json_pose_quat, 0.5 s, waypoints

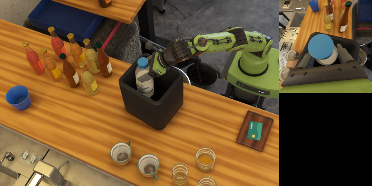R 475 -368 255, 20 -69 -70, -96 -28 0, 72. Camera 1256 146 1526, -45 -32 -84, -45 89 -10
{"arm": {"position": [0.475, -0.368, 0.255], "rotation": [0.232, 0.736, -0.554, 0.311], "gripper": 0.072}}

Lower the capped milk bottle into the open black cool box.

{"arm": {"position": [0.481, -0.378, 0.186], "rotation": [0.241, 0.711, -0.591, 0.293], "gripper": 0.062}}
